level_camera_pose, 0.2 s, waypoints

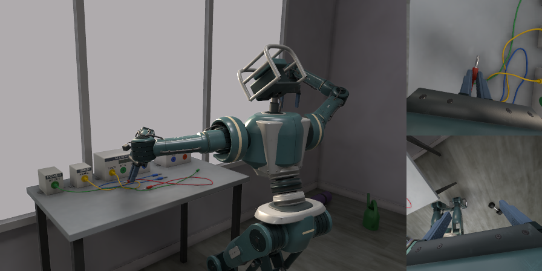R 494 197 1783, 0 100 0, 87 0 50, 110. L -310 491 1335, -30 93 -20, -55 0 83, 11. Base. Camera 562, 0 21 98, 100 -2 0
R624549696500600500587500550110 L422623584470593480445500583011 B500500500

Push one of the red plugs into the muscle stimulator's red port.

R623549696 L423619591466593488466500594000
